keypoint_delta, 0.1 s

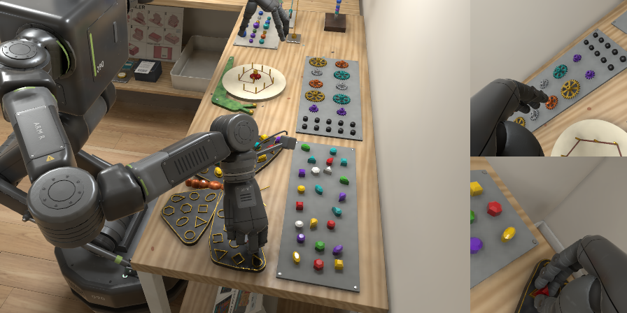R 35 659 446, 0 100 -1, 21 0 -98, 4, tips 16 37 125, 24 56 126, 6 56 125, -10 42 59, -22 40 54. L 74 506 1013, 0 100 0, -98 0 20, 96, tips 15 12 123, 21 -106 124, 4 -106 125, -13 -107 122, -28 -104 102. Base. Camera 1467, 0 69 72, 100 0 0

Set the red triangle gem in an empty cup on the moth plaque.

R500501500499500504501500496t500498500i500501500m500502500r500500500l500500500 L500500500 B500500500
